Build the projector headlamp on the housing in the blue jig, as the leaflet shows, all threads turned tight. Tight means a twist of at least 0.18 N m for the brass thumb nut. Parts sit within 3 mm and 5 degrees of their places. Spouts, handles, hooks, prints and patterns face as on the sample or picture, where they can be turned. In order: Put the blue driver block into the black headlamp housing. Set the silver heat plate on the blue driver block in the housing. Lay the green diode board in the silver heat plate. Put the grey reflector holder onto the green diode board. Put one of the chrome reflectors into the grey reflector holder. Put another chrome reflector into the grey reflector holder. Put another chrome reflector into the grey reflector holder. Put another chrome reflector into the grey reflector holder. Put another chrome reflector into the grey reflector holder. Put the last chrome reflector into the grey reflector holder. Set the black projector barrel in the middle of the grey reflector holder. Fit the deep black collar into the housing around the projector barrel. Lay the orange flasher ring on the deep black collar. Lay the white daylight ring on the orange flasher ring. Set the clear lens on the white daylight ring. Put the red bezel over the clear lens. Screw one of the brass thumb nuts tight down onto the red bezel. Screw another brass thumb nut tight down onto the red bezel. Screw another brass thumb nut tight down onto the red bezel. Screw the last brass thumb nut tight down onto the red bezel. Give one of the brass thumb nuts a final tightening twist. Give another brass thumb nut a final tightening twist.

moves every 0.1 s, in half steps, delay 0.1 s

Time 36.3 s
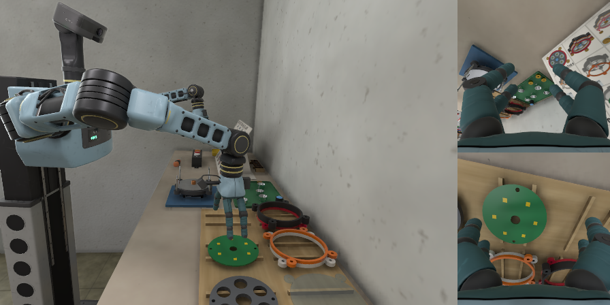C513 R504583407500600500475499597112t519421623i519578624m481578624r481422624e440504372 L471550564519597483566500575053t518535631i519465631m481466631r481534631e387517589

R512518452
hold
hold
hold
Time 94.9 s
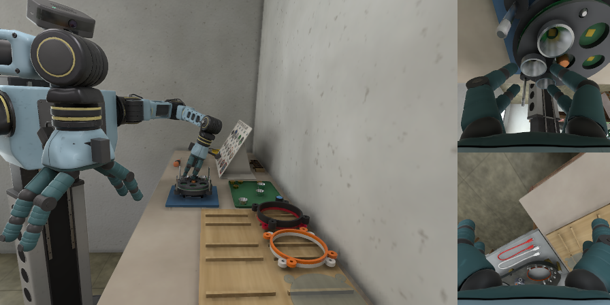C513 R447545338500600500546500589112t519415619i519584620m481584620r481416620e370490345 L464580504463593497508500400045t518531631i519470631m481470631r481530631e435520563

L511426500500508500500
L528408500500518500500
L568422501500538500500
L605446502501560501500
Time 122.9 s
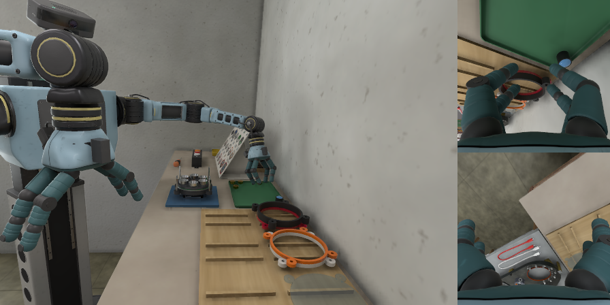C513 R447545338500600500546500589112t519415619i519584620m481584620r481416620e369490344 L540579483520593469582502558043t518530631i519470631m481470631r481530631e461520540

L612538500501416496500
L583530500501434496500
L551518501501458496500
L525508500
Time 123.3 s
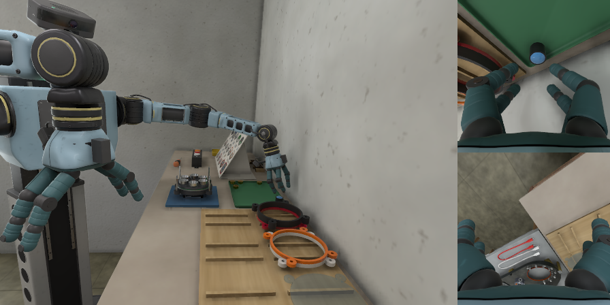C513 R447545338500600500546500589112t519415619i519584620m481584620r481416620e369490344 L558585483532593482547501588043t518530631i519470631m481470631r481530631e470523522

hold
hold
hold
hold
L497516500
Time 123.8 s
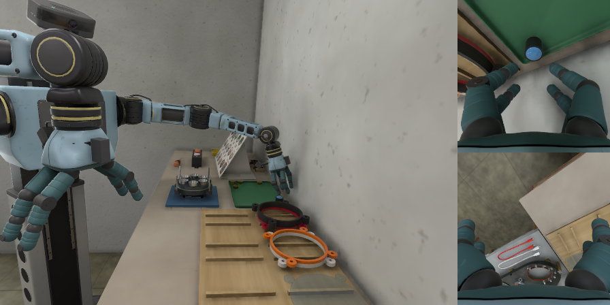C513 R447545338500600500546500589112t519415619i519584620m481584620r481416620e369490344 L560585484534593484543500590043t518530631i519470631m481470631r481530631e471523520

L494530500
L494542500
L496540501t500495500i500506500m500506500r500494500
L497528500t500488500i500512500m500512500r500488500
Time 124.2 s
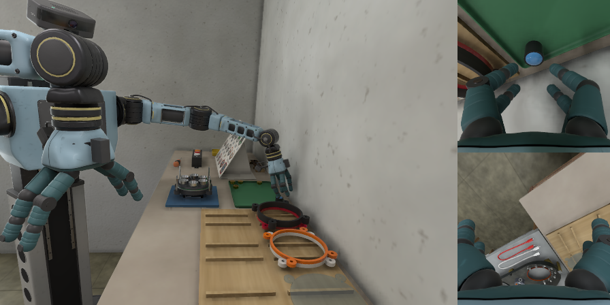C513 R447545338500600500546500589112t519415619i519584620m481584620r481416620e369490344 L560590483534593484543500590043t518530631i519471631m481470631r481530631e471525519

Li500512500m500512500r500488500
Lt500499500i500502500m500502500r500498500
Lt500498499i500506498m500505498r500495498
L496500501t500495498i500510496m500507497r500493497
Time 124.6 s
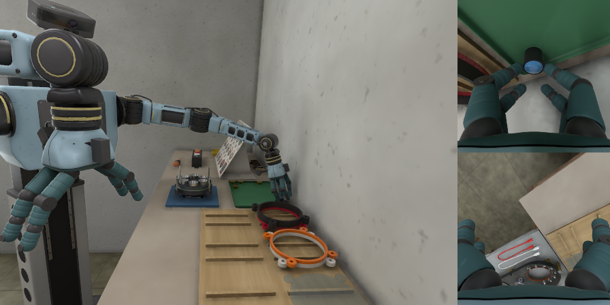C513 R446545338500600500546500589112t519415619i519584620m481584620r481416620e369490344 L560593483534593484543500590029t518522631i519478632m481480631r481520631e471526519

L496498501
L496482501t500493498i500510497m500506498r500494498
L494464500500502500500i500509498
L484436501500508500500m500502500
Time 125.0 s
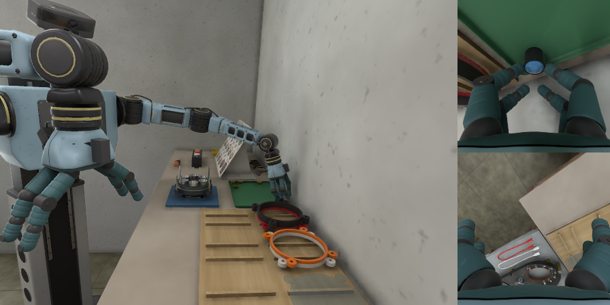C513 R447545338500600500546500589112t519415619i519584620m481584620r481416620e369490344 L560593484534593484543500590026t518522631i519479630m481487628r481513628e471526519

L466416502500520500500
L429414507500542500500
L395422513500566500500
L370430515500582500500
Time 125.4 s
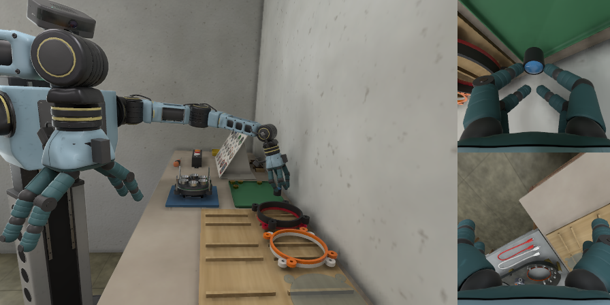C513 R447545338500600500546500589112t519415619i519584620m481584620r481416620e369490344 L556582484532593481551500586026t518521630i519479631m481488628r481512628e469521527

L357436516500592500500
L350440515499596501500
L348444513500598503500
L348444513500598503500
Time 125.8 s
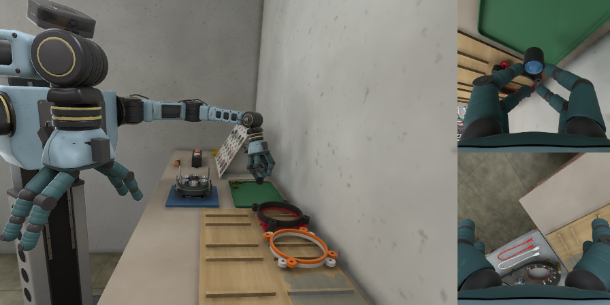C513 R447545338500600500546500589112t519415619i519584620m481584620r481416620e370490344 L532571486519593468587499549026t518521630i519479631m481489628r481512628e456519548

L348448513500598503500
L347454515500600503500
L346462513500600503500
L343474513500602503500
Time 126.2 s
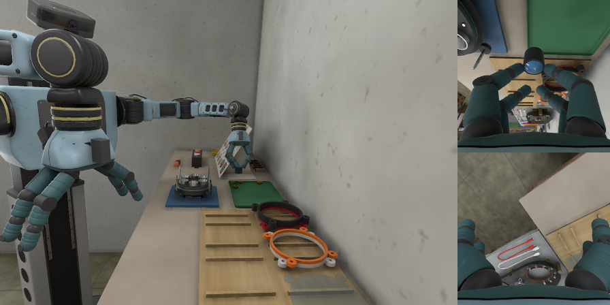C513 R447545338500600500546500589112t519415619i519584620m481584620r481416620e370490344 L511564487503593463600499505026t518521630i519479631m481489628r481512628e449518554

L343486513500604503500
L340494513500604503500
L344502512500602503500
Re503500500 L363526511500588503500e470508518
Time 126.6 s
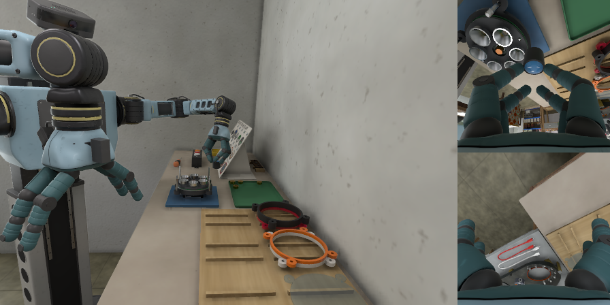C513 R447545338500600500546500589112t519415619i519584620m481584620r481416620e370490344 L486561489483593467588499452026t518521630i519479631m481489628r481512628e440518560

L391550508500572503500
L429564505500546503500
L462564504500526503500
L482544501
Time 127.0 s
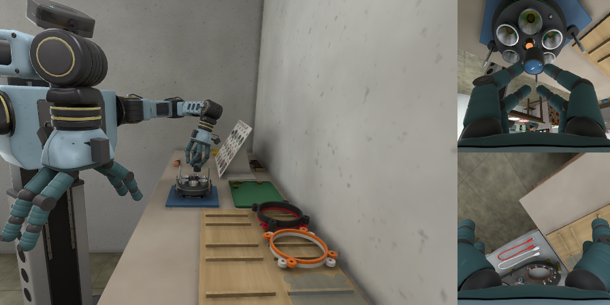C513 R446545338500600500546500589112t519415619i519584620m481584620r481416620e370490344 L467568491471593478559500419026t518521630i519479631m481489628r481512628e435519563

L492524500
hold
hold
hold
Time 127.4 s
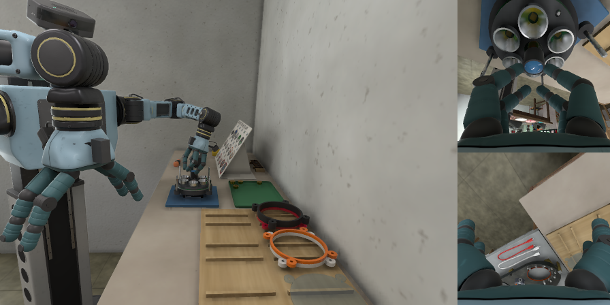C513 R447545338500600500546500589112t519415619i519584620m481584620r481416620e370490344 L466573491469593479556500417026t518521630i519479631m481489628r481512628e435519563

L497504500
L497512500
L497516500
L497516500
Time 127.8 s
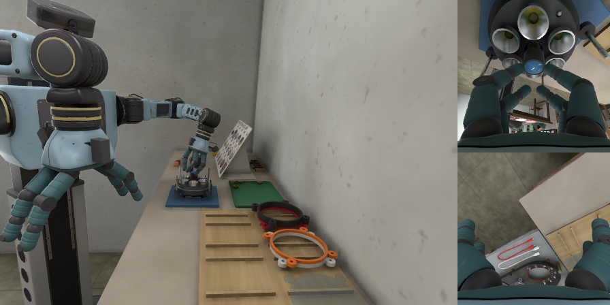C513 R447545338500600500546500589112t519415619i519584620m481584620r481416620e370490344 L466574491469593479557500418026t518521630i519479631m481489628r481512628e435519563

L497516500
L497516500
L497516500
L497514500t500496499i500508498
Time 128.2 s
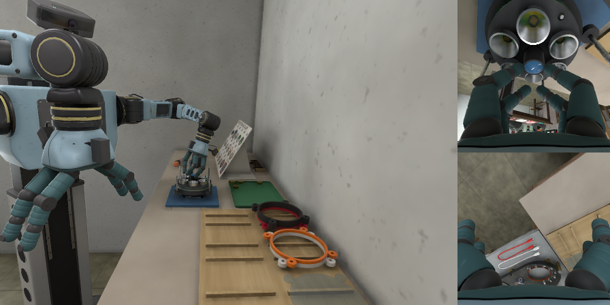C513 R447545338500600500546500589112t519415619i519584620m481584620r481416620e370490344 L466577491469593479557500418026t518521630i519479631m481489628r481512628e436519563

L497510500t500499500i500503499
Lt500501500i500499500m500499500r500501500
Lt500503500i500497500m500497500r500503500
Lt500504500i500496500m500495500r500505500
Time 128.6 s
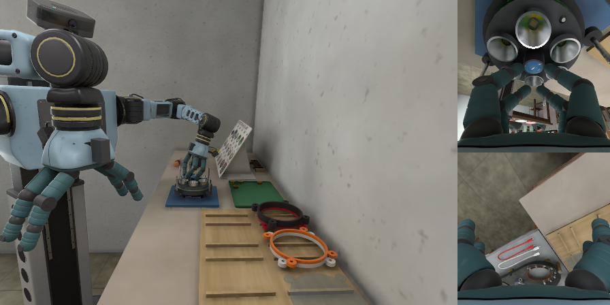C513 R447545338500600500546500589112t519415619i519584620m481584620r481416620e370490344 L466578491469593479557500418029t518523631i519477631m481488628r481513628e436519563

hold
Lt500501500m500492501r500508501
Lm500493502r500507502
Lm500494501
